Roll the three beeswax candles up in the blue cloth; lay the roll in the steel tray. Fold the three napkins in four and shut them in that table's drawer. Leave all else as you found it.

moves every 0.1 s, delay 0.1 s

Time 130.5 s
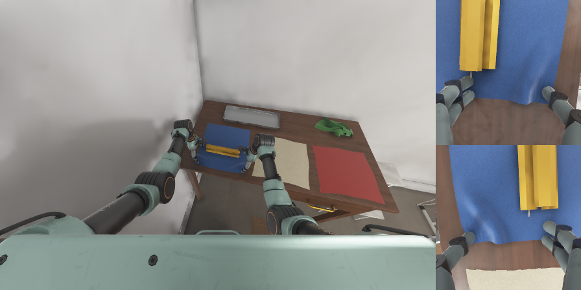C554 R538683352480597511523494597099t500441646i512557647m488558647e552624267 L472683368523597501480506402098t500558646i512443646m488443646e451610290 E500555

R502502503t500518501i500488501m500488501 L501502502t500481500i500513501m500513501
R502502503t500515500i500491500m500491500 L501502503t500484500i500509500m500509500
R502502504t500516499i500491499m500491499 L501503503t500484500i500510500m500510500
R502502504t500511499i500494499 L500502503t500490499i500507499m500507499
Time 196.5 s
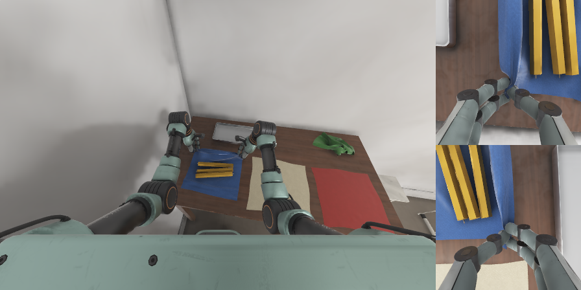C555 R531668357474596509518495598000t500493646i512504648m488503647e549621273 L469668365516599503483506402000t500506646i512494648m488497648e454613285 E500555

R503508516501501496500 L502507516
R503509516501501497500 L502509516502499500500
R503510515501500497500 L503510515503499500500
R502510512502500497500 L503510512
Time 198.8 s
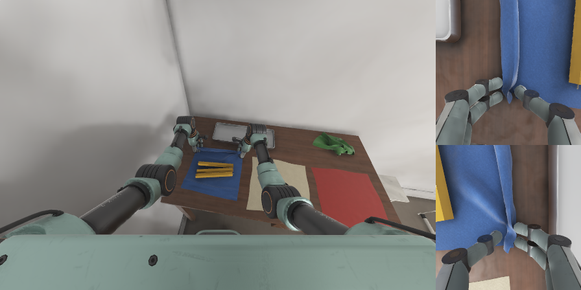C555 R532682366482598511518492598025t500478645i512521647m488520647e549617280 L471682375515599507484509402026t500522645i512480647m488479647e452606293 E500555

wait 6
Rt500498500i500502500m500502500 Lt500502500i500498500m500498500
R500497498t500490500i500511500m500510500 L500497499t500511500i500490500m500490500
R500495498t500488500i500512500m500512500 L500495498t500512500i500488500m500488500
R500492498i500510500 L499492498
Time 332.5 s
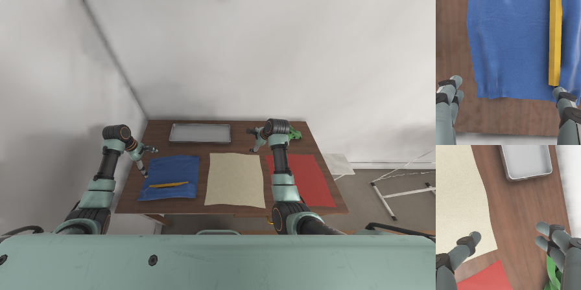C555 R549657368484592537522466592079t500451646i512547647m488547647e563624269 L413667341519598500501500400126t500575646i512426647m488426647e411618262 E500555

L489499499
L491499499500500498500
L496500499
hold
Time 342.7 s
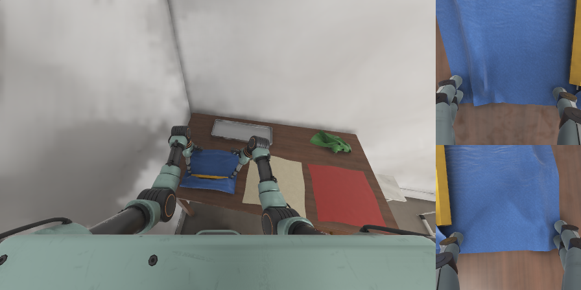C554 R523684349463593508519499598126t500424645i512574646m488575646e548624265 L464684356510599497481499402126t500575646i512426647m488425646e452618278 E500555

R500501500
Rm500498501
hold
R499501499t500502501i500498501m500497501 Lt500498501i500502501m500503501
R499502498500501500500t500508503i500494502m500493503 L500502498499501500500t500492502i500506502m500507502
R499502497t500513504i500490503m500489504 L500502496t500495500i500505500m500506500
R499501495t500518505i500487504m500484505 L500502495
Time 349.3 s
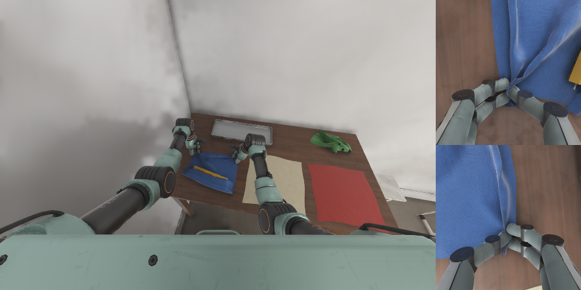C554 R524684359472594519523487596000t500494642i512506644m488505644e545623269 L466684368510599497481498402000t500507643i512493645m488494644e452606294 E500555

L500494507490499501500t500502501i500497501m500496501
L499500498493499501500t500506502i500495502m500494502
L499502492496499501500t500507503i500495502m500493502
hold
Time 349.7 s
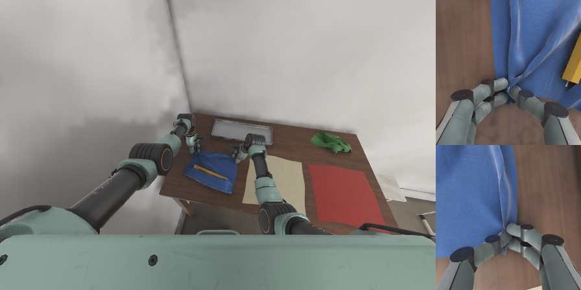C555 R524684358472594519523487596000t500494642i512506644m488505644e545623268 L466684368508599485482487402006t500513645i512489646m488490645e451592305 E500555

Lt500502501
Lm500496502
L500503494501501499500t500502500i500497500m500493502
L500515478m500492503
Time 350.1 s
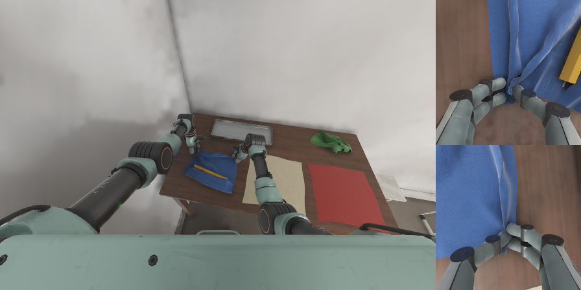C555 R524684358472594519523487596000t500494642i512506644m488505644e545623268 L466684368508599486482488402009t500514646i512487647m488490645e451595303 E500555

L499505484507499498500t500504500i500495500m500489503
L499494496509497498500i500495501m500487504
L499496503506497499500t500505499i500494500m500486503
L500501502501497500500t500504500m500491501
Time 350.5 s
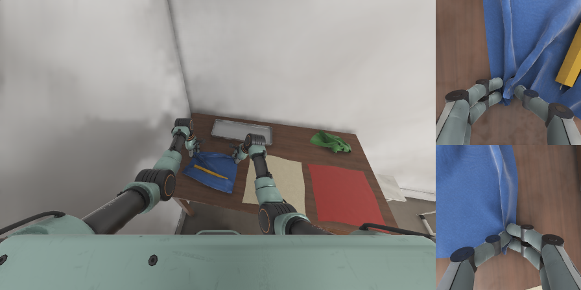C554 R524684359472594519523487596000t500494642i512506644m488505644e546623268 L466683367510599497485499401023t500519645i512482647m488477648e452609290 E500555

L500503497499497500500t500504500i500496500m500499499
L500501496499498500500t500504500i500496500m500499499
L500501495499497500500t500505500i500495500m500497500
L500501495499497500500t500505500i500495500m500496500
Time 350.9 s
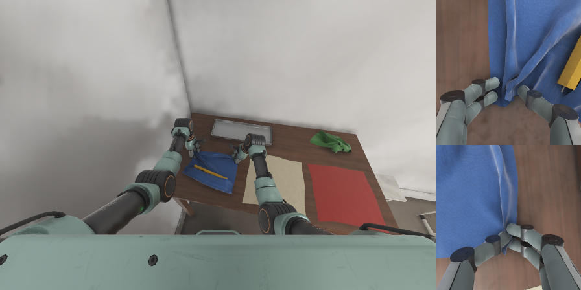C554 R524684358472594519523487596000t500494642i512506644m488505644e545623268 L466684366510599497489498401030t500524646i512478646m488476646e452610290 E500555

L500500495499497500500t500505500i500495500m500495500
L500501495498497500500t500504500i500495500m500494500
L501501495498497500500t500505500i500495500m500493500
L501501495499498500500t500505500i500496500m500493501
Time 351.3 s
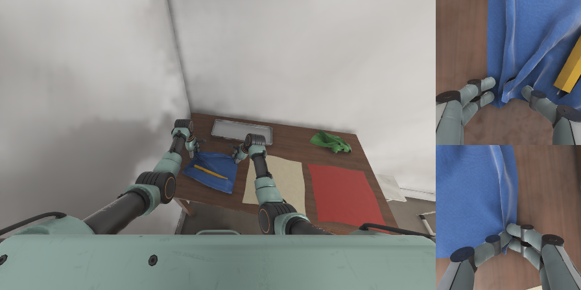C554 R524684358472594519523487596000t500494642i512506644m488505644e545623268 L466684365510599496493496400041t500529646i512472647m488470646e452610289 E500555

L501501495499498500500t500505500i500495500m500492501
L501501496498497500500t500504500i500496500m500492501
L501501496498497500500t500505500i500495500m500491501
L501502496499497499500i500495500m500491501
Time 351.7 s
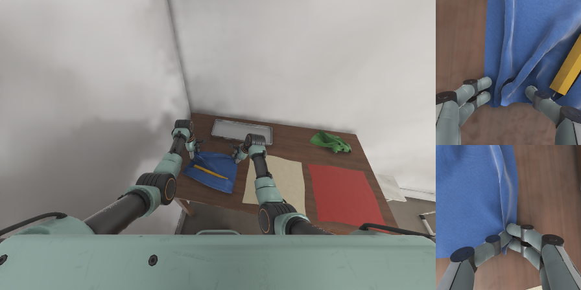C554 R524684359472594519523487596000t500494642i512506644m488505644e545623268 L466684363510599495498495400053t500535646i512466647m488465646e452611289 E500555

L501501495500497499500t500505500i500495500m500490501
L501501495500497500500t500505500i500495500m500489501
L501501496t500505500i500495500m500489501
L501501496499498500500t500505500i500495500m500488500
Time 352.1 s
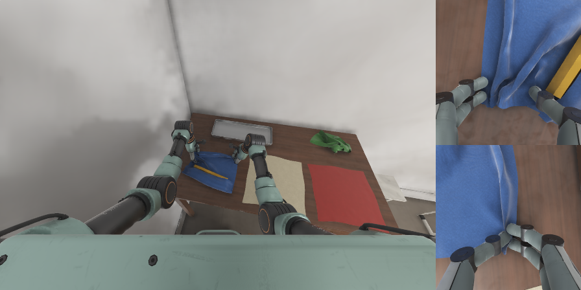C554 R524684359472594519523487596000t500494642i512506644m488505644e545623268 L467683362510599496502496400065t500541646i512460647m488457646e453613286 E500555

L501502496500497500500t500505500i500495500m500489500
L501502496500497499500t500504500i500495500m500489500
L501501495499497499500t500505500i500495500m500490500
L501501496t500505500i500495500m500491500
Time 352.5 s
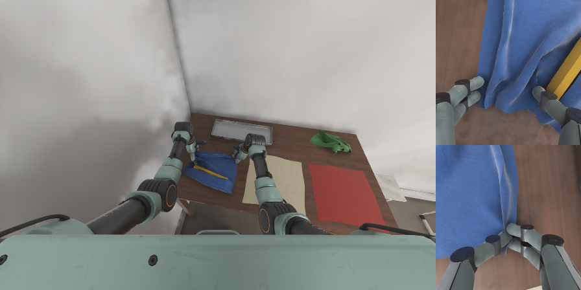C554 R524684359472594519523487596000t500494642i512506644m488505644e545623268 L467683361511599497506497400076t500545646i512455647m488449646e453614284 E500555

L501501496t500508500i500495500m500492500
L501501495500500500500t500508500i500496500
L500501495t500509499i500494500m500494500
L500501495t500508499m500497500
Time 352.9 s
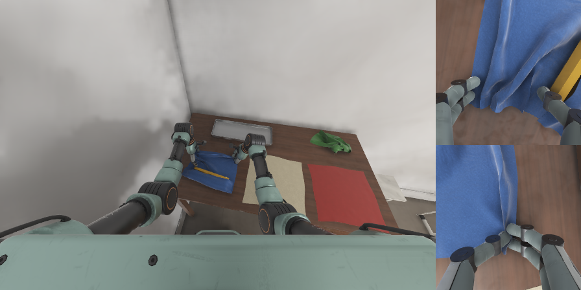C554 R524684359472594519523487596000t500494642i512506644m488505644e545623268 L467684359511599498506497400090t500553646i512450647m488441646e453615282 E500555

L500501495t500509499i500494500m500497500
L501501495
L501501495t500508499i500495500m500497500
L500501495i500496500m500499501
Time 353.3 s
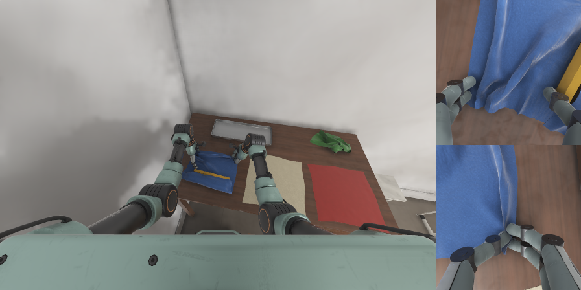C554 R524684358472594519523487596000t500494642i512506644m488505644e546623268 L467684358511599498506497400104t500561645i512444647m488437646e454616281 E500555

L500501495500500500500t500507499i500494500m500498501
L501501495i500496500m500500501
L501501495t500506500i500495500m500499501
L500501495
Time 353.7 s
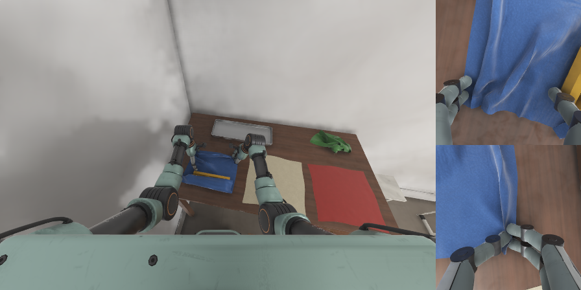C554 R524684358472594519523487596000t500494642i512506644m488505644e545623268 L467684357511599499507498400117t500569644i512438647m488432646e454617279 E500555

L500501495t500505500i500495500m500499501
L500501495
L500501495t500505500i500494500m500499502
L501501495t500503500
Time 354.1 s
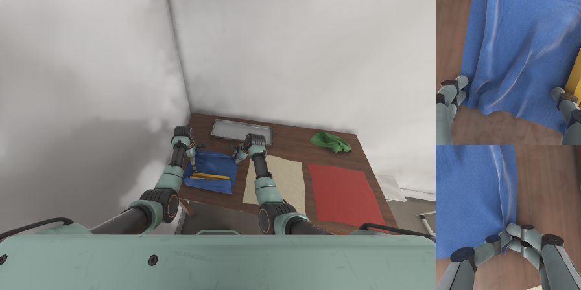C554 R524684359472594519523487596000t500494642i512506644m488505644e545623268 L467684355511599499506498400126t500574644i512432647m488428646e454618277 E500555

L501502495t500501501m500502502
L500502495t500499501m500503501
L500502495t500498501m500505502
L501501495t500498500m500506502
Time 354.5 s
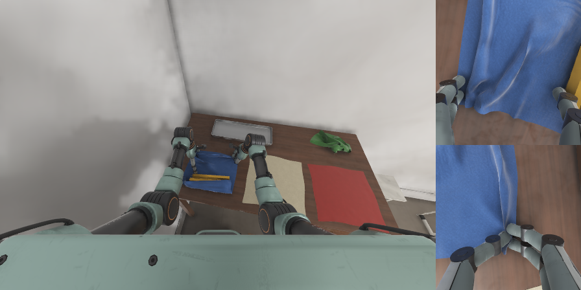C554 R524684359472594519523487596000t500494642i512506644m488505644e545623268 L467684354511599499507499400126t500573645i512430647m488425646e455619276 E500555

Lm500508502
Lt500499500m500509502
Lm500509502
Lt500499500
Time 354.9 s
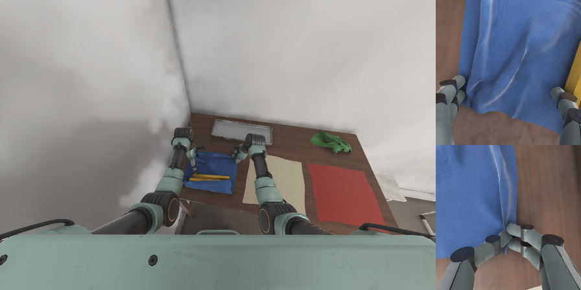C554 R524684359472594519523487596000t500494642i512506644m488505644e545623268 L468684354510599499507499400125t500571645i512430647m488429646e455619275 E500555

hold
Lt500497500i500503500m500506501
L499501498498502499500t500496502i500503501m500505502
L498501499498503499500t500497500i500503500m500504500
L498500500497503500500t500497499i500504499m500505500
